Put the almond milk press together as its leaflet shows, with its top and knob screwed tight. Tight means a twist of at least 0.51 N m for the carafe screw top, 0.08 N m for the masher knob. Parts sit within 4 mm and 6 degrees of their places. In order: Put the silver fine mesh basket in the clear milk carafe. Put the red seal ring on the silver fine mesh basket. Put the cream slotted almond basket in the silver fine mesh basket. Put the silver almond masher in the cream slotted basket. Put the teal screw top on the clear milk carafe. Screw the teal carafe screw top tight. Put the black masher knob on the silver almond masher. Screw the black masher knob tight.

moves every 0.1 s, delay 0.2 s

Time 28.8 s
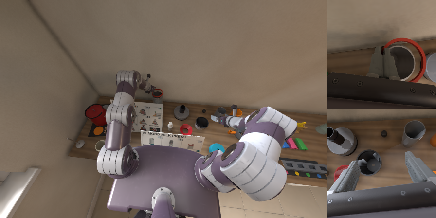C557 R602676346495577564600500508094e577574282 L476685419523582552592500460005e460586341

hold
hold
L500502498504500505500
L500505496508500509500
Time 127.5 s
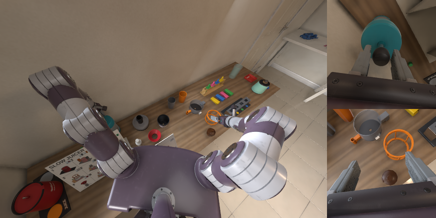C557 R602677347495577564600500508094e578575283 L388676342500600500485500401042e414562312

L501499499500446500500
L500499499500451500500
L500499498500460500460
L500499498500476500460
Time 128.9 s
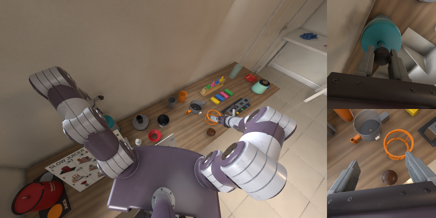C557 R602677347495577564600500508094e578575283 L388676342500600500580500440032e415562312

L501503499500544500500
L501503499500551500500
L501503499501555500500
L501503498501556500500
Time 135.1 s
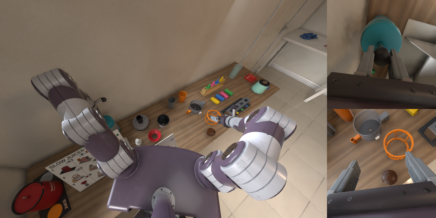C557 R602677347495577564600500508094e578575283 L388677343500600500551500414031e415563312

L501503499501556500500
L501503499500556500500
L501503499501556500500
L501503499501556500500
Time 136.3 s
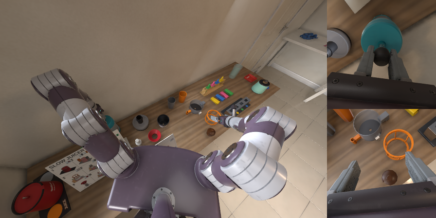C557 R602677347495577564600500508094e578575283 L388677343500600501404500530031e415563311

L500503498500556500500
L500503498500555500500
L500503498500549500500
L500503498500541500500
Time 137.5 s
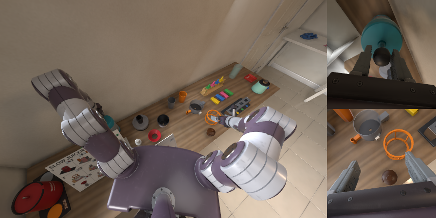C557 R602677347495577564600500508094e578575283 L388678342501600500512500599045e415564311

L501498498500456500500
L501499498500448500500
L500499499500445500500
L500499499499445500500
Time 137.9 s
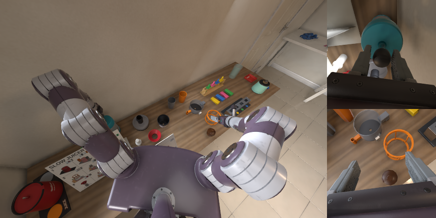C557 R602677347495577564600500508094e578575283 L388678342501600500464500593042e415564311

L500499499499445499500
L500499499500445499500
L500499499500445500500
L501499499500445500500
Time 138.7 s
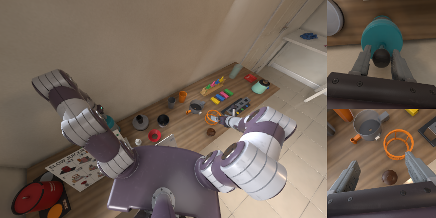C557 R602677347495577564600500508094e578575283 L388678342500600500408501460042e415564311

L500499499500445500500
L500499499500445499500
L501499499500445499500
L501499499500445500500
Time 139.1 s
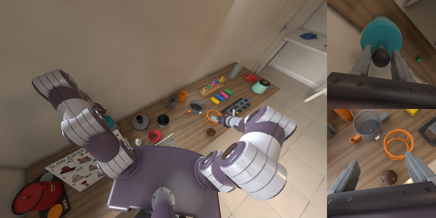C557 R602677347495577564600500508094e578575283 L388678342500600500465500406042e415564311

L501499499500445500500
L500499498500446500500
L500499498500451500500
L500499499500460500460
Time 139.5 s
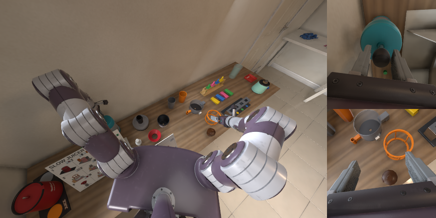C557 R602677347495577564600500508094e578575283 L388678342500600500543500410042e415564311

L501499499500476500460
L501500499500491500467
hold
hold
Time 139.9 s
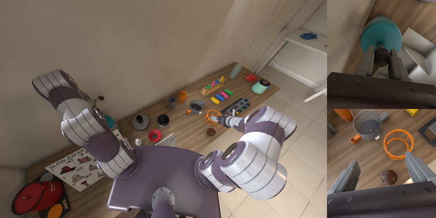C557 R602677347495577564600500508094e578575283 L388678342500600500580500440031e415564311

hold
L501501499
L501502499500503500500
L501502499500516500500
L501502499500531500500
L501502499500544500500
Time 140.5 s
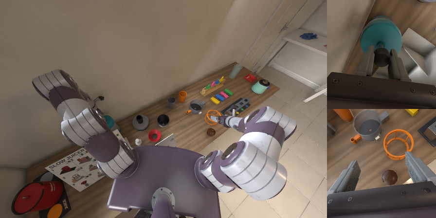C557 R602677347495577564600500508094e578575283 L388678342500600500579500439031e415564312

L501502499501552500500
L501502499501556500500
L501502499501556500500
L501502499501556500500
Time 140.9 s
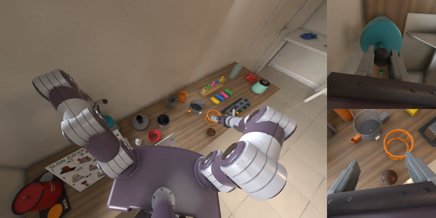C557 R602677347495577564600500508094e578575283 L388678342500600500534500406031e415564311

L501502498501556500500
L501503498501556500500
L501503499501556500500
L501503499500556500500
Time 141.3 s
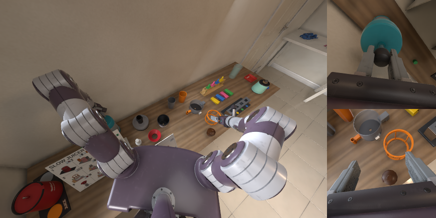C557 R602677347495577564600500508094e578575283 L388678342500600500455500411031e415564311

L501503499500556500500
L501503498501556499500
L501503498501556499500
L501503498500556500500
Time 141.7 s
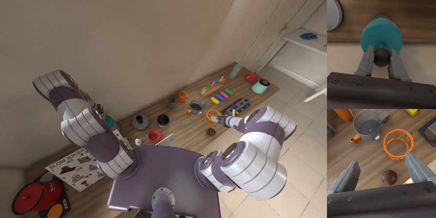C557 R602677347495577564600500508094e578575283 L388678343500600500405500470031e415564311

L501503498500556500500
L501503498500556499500
L501503498500556499500
L501503498500556500500
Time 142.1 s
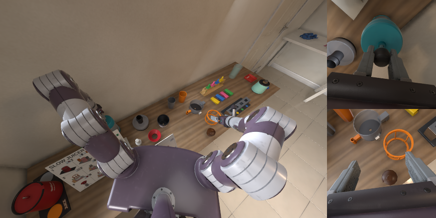C557 R602677347495577564600500508094e578575283 L388678343500600500412500548031e415564311

L501503498500555500500
L500503498500550500500
L500503498500541500500
L500502498500524500500
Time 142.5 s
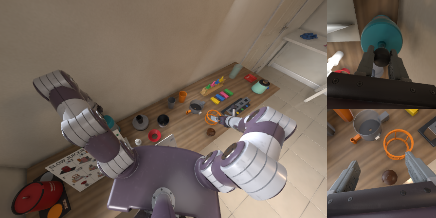C557 R602677347495577564600500508094e578575283 L388678343500600500473500596031e415565311

hold
hold
L500502498500501500500
hold
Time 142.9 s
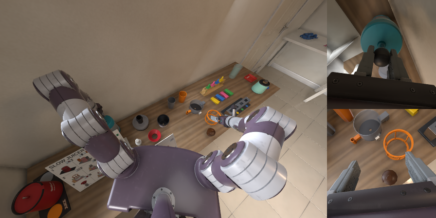C557 R602677347495577564600500508094e578575283 L388678342500600500511500599031e415564311

hold
L500502498500500499514
L500502498500498499511
L500501499500485500500
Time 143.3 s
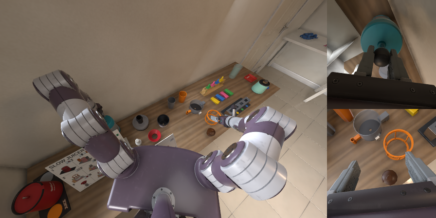C557 R602677347495577564600500508094e578575283 L388678342500600500512500599031e415564311

L500499499499469500500
L501498499499456500500
L501498499500449500500
L500499499500445500500
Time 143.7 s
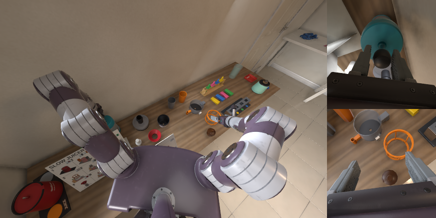C557 R602677347495577564600500508094e578575283 L388679342501600500490500599042e415565311

L500499499500445500500
L500499499500445500500
L500499499500445500500
L500499499500444500500
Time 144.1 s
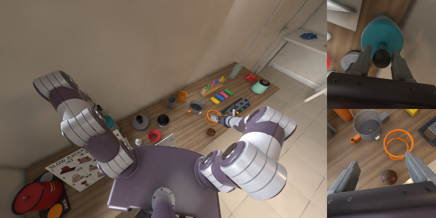C557 R602677347495577564600500508094e578575283 L388678342501600500423500564042e415565311

L500499499500444500500
L501499499500445499500
L501499499500445499500
L500499499500445500500
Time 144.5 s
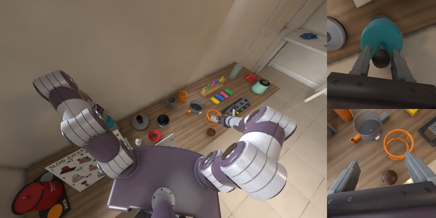C557 R602677347495577564600500508094e578575283 L388678342500600501401500489042e415565311

L500499499500445500500
L500499499500445500500
L500499498500445499500
L501499499500445499500
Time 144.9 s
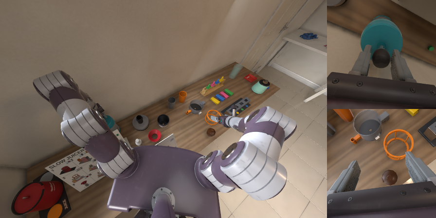C557 R602677347495577564600500508094e578575283 L388678342500600501439500421042e415565311

L501499499500444500500
L500499499500445500500
L500499499500446500500
L500499499500451500500
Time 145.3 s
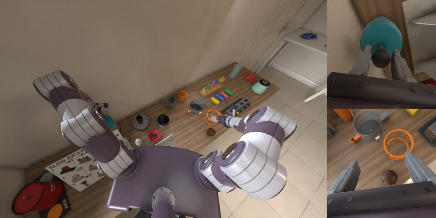C557 R602677347495577564600500508094e578575283 L388678342500600500515500401042e415565311

L501499499500460500460
L501499499500477500460
L500499499500492500460
L500500498500499500490
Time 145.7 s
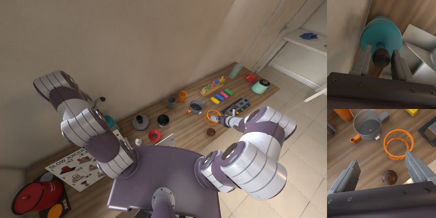C557 R602677347495577564600500508094e578575283 L388678342500600500575500434042e415565311

L501500498500500500490
L501500499500500500490
hold
hold
hold
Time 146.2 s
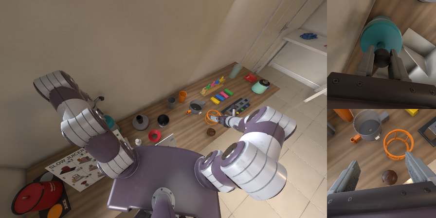C557 R602677347495577564600500508094e578575283 L388678342500600500580500440031e415565311

hold
L500501498
L500502498500503500500
L501502499500516500500
L501502499500531500500
L501502499500544500500
L501502498501552500500
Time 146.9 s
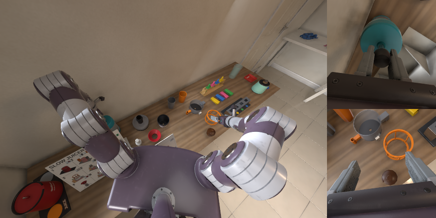C557 R602677347495577564600500508094e578575283 L388678342500600500574500433031e415565311

L501502499501555500500
L500502499500556500500
L500502499500556500500
L501502499501556500500
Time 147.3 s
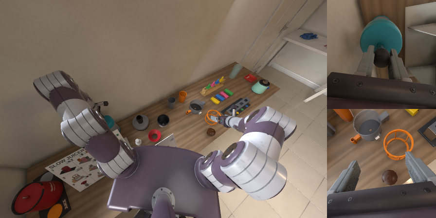C557 R602677347495577564600500508094e578575283 L388678342500600500514500401031e415565311

L501502499501556500500
L501502499501556500500
L501502498501556500500
L501502498501556500500
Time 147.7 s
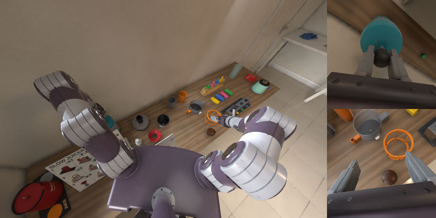C557 R602677347495577564600500508094e578575283 L388678342500600500438500421031e415565311

L501502499500556500500
L501502499500556499500
L501502498500556499500
L501502498501555499500
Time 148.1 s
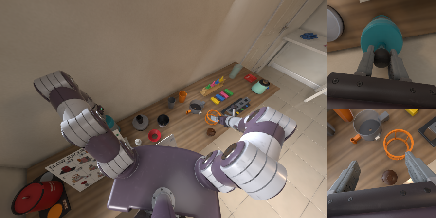C557 R602677347495577564600500508094e578575283 L388678342500600500400500490031e415565311

L501502498500556500500
L501502498500556500500
L501502498500556500500
L500502498500555500500
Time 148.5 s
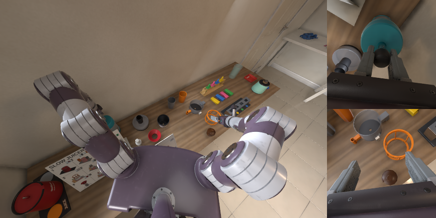C557 R602677347495577564600500508094e578575283 L388679342500600500424500565031e415565311

L500502498500549500500
L500502498500541500500
L500502498500525500500
hold
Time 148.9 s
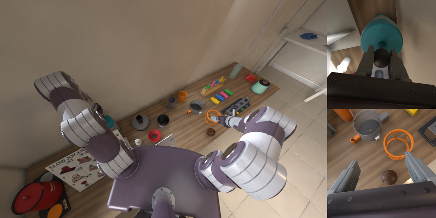C557 R602677347495577564600500508094e578575283 L388679342500600500490500600031e415565311

hold
hold
L500502498500500500515
L500501498500498500511
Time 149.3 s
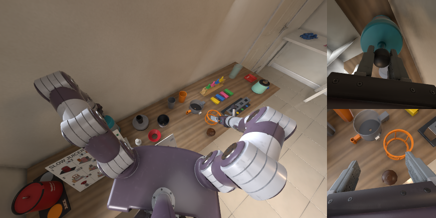C557 R602677347495577564600500508094e578575283 L388679342500600500512500599031e415565311

L500501499500485500500
L500499499500469500500
L501499499500456500500
L501498499500449500500
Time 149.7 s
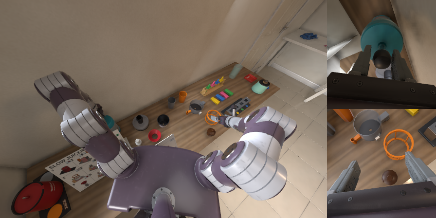C557 R602677347495577564600500508094e578575283 L388679342500600500497500600042e415566311

L501499499500445499500
L500499499500445499500
L500499499499445500500
L500499499499445500500
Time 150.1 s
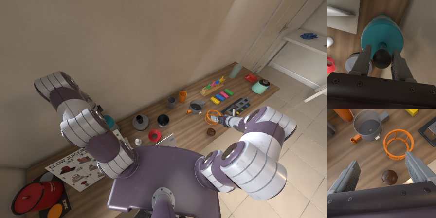C557 R602677347495577564600500508094e578575283 L388679342501600501430500571042e415565311

L500499499500445500500
L500499499500444500500
L501499499500444500500
L501499499500445499500
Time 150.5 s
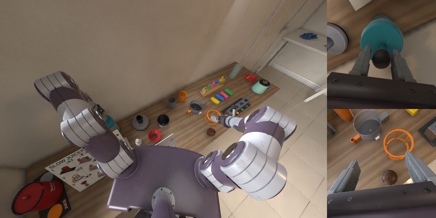C557 R602677347495577564600500508094e578575283 L388679342500600500400500499042e415566311

L500499498500445499500
L500500498500445500500
L500500499500445500500
L501499499500445500500
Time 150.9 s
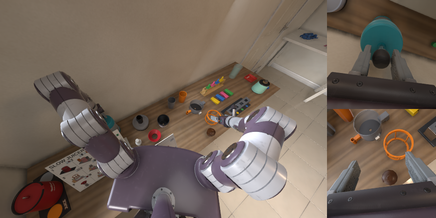C557 R602677347495577564600500508094e578575283 L388679342501600500432501427042e415566311

L501499499500445500500
L500499499500445500500
L500499499500445500500
L500499499500446500500
